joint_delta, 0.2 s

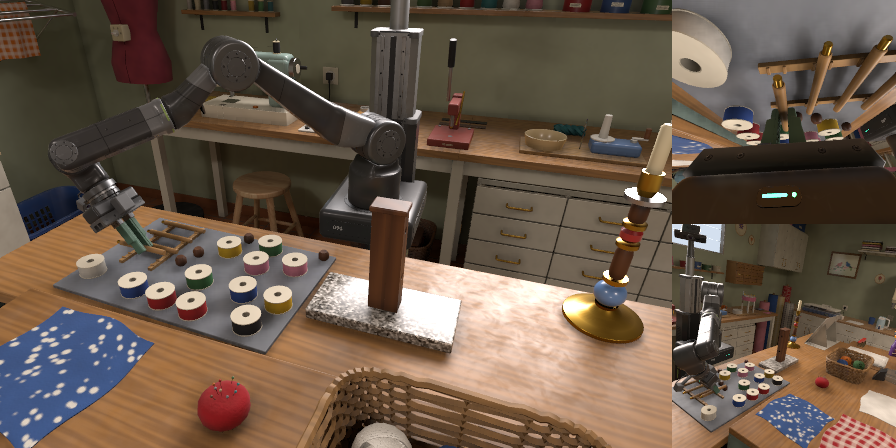R joints 44 66 39 26 98 -131, 534 -401 52, 4 58 -82, -100 7 1, 10. Torso joints 406. Base. Camera 1212 255 570, -84 -27 -48, -31 95 0

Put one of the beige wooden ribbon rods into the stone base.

R478455565477486503490
